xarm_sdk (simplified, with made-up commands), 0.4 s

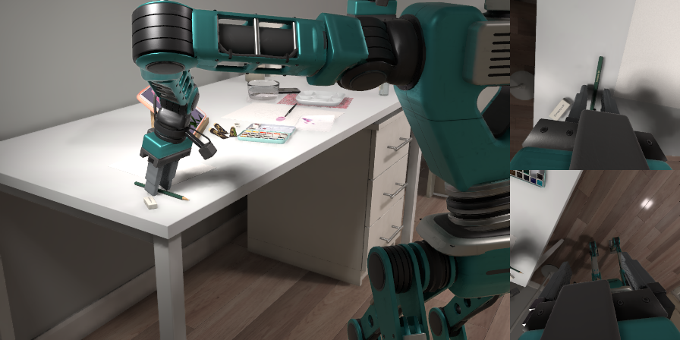R 406 56 988, 0 0 -100, 0 -100 0, 94. L 329 534 756, 26 22 -94, 65 -76 0, 28. Camera -776 579 1186, 92 -21 -34, -22 -98 0
right.set_servo_cartesian([405.8, 55.7, 988.3, -180.0, 0.0, 0.0])
right.set_gripper_position(850)
left.set_servo_cartesian([329.3, 534.3, 756.1, -180.0, -20.0, 40.7])
left.set_gripper_position(255)

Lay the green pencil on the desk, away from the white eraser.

right.set_servo_cartesian([405.7, 55.8, 988.3, -180.0, 0.0, 0.0])
left.set_servo_cartesian([329.3, 534.3, 756.1, -179.9, -20.0, 40.7])
left.set_gripper_position(183)
